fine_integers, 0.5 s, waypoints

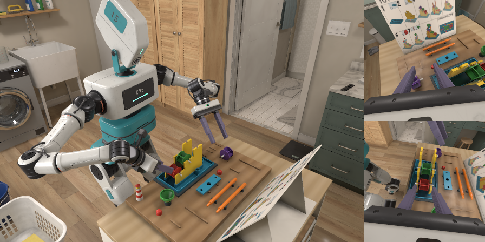R 432 -181 138, 9 70 -70, 99 -13 0, 48. L 530 78 168, 64 -26 -72, -39 -92 -2, 58. Camera 987 -792 832, -52 69 -51, 81 59 -3
43208,-18133,13835,-18886,-16497,-7809,4837,53028,7754,16804,27385,-5711,11026,5839

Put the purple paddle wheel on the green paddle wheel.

43206,-18125,13835,-18892,-16502,-7806,4837,52585,13848,12142,28511,-1803,11837,5839
